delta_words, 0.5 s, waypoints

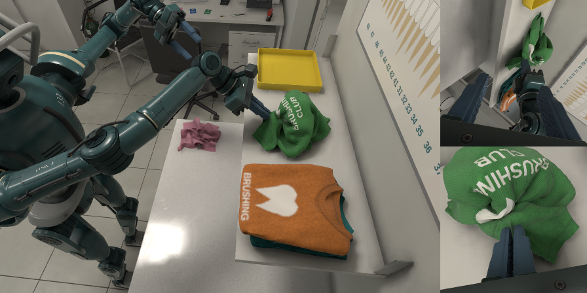R 123 517 526, 75 64 -13, -17 0 -98, 3. L -86 445 737, 72 45 -54, 51 -86 -4, 59. Base. Camera 1813, 0 78 62, 100 0 0

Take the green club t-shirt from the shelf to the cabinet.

R left 62 up 179 near 3 tipnear 1 ccw 6 tipright 12 open 1 L right 0 B500500500
